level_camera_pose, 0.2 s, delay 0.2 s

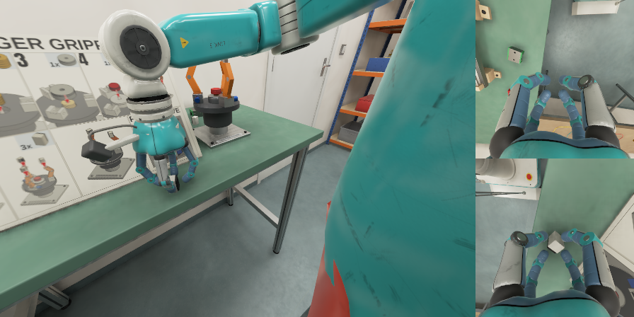R -130 208 246, 0 100 0, -22 0 98, 34, tips 0 -23 123, 23 0 123, 0 24 123, -24 0 123. L -534 -5 -181, -2 100 -4, 99 2 11, 23, tips 0 18 123, 18 0 123, 0 -18 123, -18 0 123. Base. Head -53 33. Camera 237, 0 55 84, 100 0 0
R468552312500600500478500598034t500500500i500500500m500500500r500500500 L367499205498600496599502511023t500500500i500500500m500500500r500500500 B500500500 E500500

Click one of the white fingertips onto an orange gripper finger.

R468553312500600500478500598034m500499500 Lt500501500i501500500
